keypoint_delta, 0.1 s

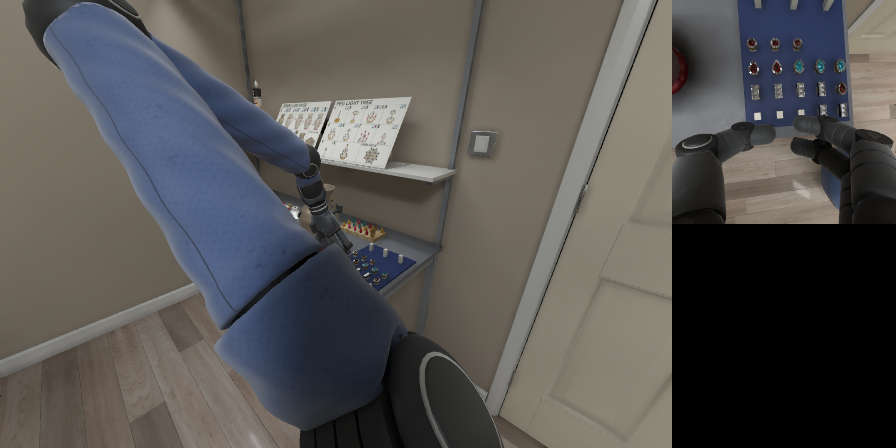R 2 438 779, 30 95 12, 62 -9 -78, 18, tips 0 -21 158, 15 20 160, -15 19 160. Base. Head -72 22. Camera 1283, 0 38 92, 100 0 0

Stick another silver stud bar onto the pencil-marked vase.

R565519466463508484461513495t500500500i500499500m500500500 B500500500 E500500
